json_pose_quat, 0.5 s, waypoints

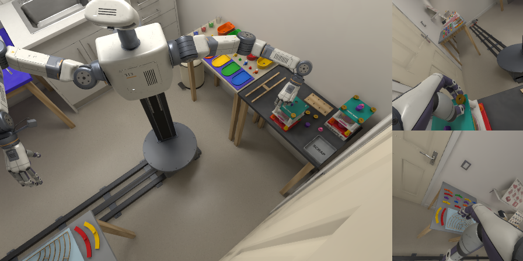R 391 -487 405, 0 0 -100, 100 0 0, 96, tips 15 -12 123, 21 106 124, 4 106 125, -13 107 122, -28 104 102. L 301 656 163, 0 -1 -100, -53 85 -1, 16, tips 15 -30 124, 24 -63 126, 6 -59 125, -10 -43 56, -22 -41 51. Base. Camera 891 60 1276, -46 9 -88, 30 95 -6
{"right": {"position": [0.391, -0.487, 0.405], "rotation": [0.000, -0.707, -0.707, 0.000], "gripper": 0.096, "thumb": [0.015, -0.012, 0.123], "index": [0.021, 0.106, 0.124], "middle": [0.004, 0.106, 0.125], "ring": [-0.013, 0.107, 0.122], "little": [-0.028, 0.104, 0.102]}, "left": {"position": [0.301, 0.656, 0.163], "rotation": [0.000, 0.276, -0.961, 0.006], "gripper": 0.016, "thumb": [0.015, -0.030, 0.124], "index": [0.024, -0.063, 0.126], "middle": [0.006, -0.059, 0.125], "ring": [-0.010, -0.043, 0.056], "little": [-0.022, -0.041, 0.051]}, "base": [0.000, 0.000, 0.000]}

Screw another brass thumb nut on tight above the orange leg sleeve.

{"right": {"position": [0.390, -0.487, 0.405]}, "left": {"position": [0.299, 0.658, 0.163], "rotation": [0.004, 0.364, -0.931, 0.002], "gripper": 0.021, "thumb": [0.015, -0.026, 0.124], "index": [0.024, -0.066, 0.126], "middle": [0.006, -0.063, 0.125], "little": [-0.021, -0.041, 0.052]}}
